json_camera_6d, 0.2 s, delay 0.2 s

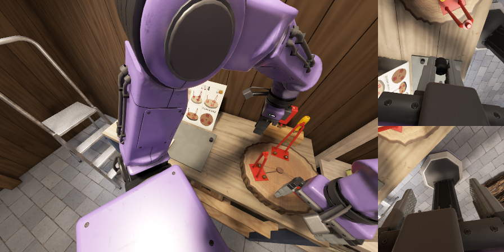R 283 219 323, 0 66 75, 53 64 -56, 94. L 260 8 468, -1 65 76, -49 66 -57, 21. Base. Head 58 49. Camera 665, 0 -66 -75
{"right": {"position": [0.283, 0.219, 0.323], "rotation": [0.849, -0.398, 0.347, 0.528, 0.640, -0.558], "gripper": 0.094}, "left": {"position": [0.260, 0.008, 0.468], "rotation": [0.871, 0.377, -0.316, -0.491, 0.660, -0.569], "gripper": 0.021}, "base": [0.000, 0.000, 0.000], "head": [1.013, 0.854]}

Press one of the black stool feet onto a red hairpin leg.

{"right": {"position": [0.283, 0.219, 0.323], "rotation": [0.849, -0.399, 0.346, 0.528, 0.640, -0.558], "gripper": 0.094}, "left": {"position": [0.293, 0.060, 0.425], "rotation": [0.673, 0.559, -0.485, -0.740, 0.507, -0.442], "gripper": 0.000}, "base": [0.000, 0.000, 0.000], "head": [1.013, 0.854]}
